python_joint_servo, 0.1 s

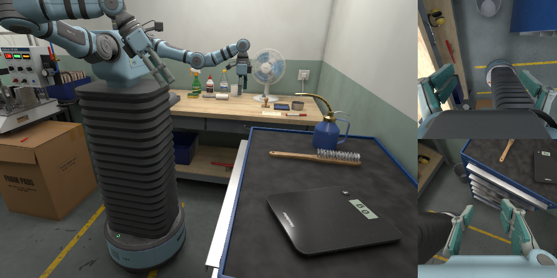R joints 13 111 120 -74 60 2, 385 -368 1203, 52 13 -85, 43 -89 13, 56. L joints 69 0 46 0 -115 0, 552 212 1034, 0 0 -100, 0 -100 0, 120. Torso joints 403. Camera 689 -1040 1339, -22 88 -42, 97 24 -1
right.servo_j([0.233, 1.939, 2.090, -1.285, 1.054, 0.033])
right.gripper.move(0.056)
left.servo_j([1.198, 0.000, 0.804, 0.000, -2.001, 0.000])
left.gripper.move(0.120)
torso.move(0.403)

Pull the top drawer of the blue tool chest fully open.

right.servo_j([0.191, 1.798, 2.022, -1.310, 1.012, 0.048])
left.servo_j([1.198, 0.000, 0.804, 0.000, -2.002, -0.001])
